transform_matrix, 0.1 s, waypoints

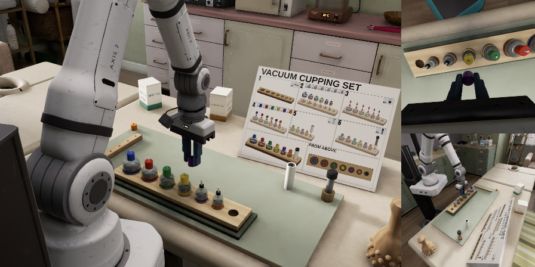R 450 -108 143, 1 0 -100, 44 90 0, 21. Base. Camera -394 -309 698, 86 18 -48, 21 -98 1
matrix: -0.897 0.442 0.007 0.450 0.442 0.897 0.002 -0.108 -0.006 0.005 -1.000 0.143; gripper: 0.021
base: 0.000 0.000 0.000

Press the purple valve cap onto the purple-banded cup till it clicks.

matrix: -0.903 0.430 0.003 0.416 0.430 0.903 -0.001 -0.136 -0.003 0.000 -1.000 0.138; gripper: 0.000
